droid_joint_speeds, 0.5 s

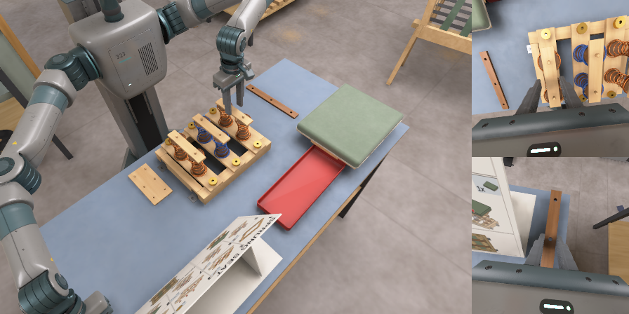R joints 92 48 -94 43 -84 59 -6, 845 -605 904, 50 0 -87, 0 -100 0, 29. L joints 124 29 -109 107 117 -80 71, 544 111 1031, 0 0 -100, 0 -100 0, 46. Torso joints 610. Base. Camera 1087 -396 1771, -42 39 -82, 70 71 -2

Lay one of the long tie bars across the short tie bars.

[0.42, 0.10, 0.04, 0.14, -0.01, 0.45, -0.09, 0.87, 0.06, 0.47, -0.10, 0.20, -0.10, -0.09, -0.23, 0.62, 0.000, 0.000, 0.000, 0.000]
